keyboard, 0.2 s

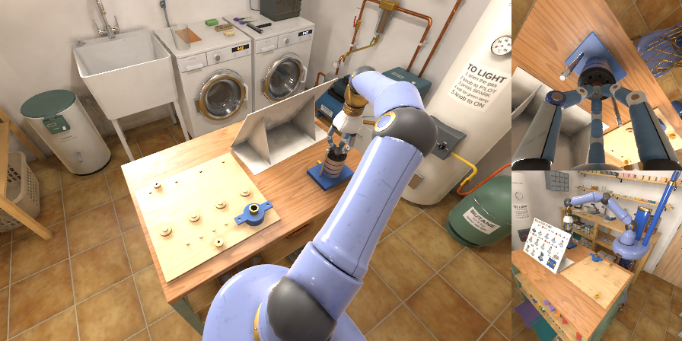R 294 601 641, -1 100 0, -66 0 -75, 15, tips 0 -15 147, 14 8 147, -13 8 147. Base. Head -29 49. Camera 755, 0 75 66, 100 0 0

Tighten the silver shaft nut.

> f7 e12 x1
